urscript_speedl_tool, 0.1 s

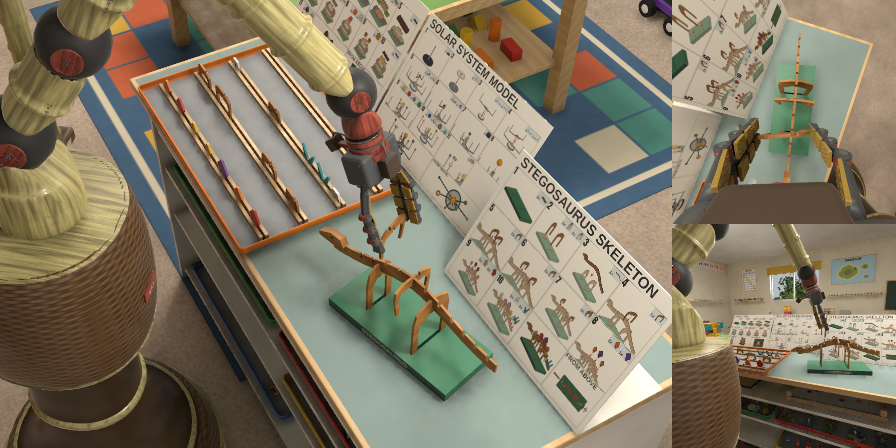R 90 1238 1120, 27 95 -19, -62 2 -78, 79. Camera 1466, -1 74 67, 100 1 0

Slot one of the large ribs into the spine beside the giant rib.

speedl(in_tool([0.215, 0.054, 0.053, -0.16, 0.00, 0.45]), a=5)
rq_move(123)
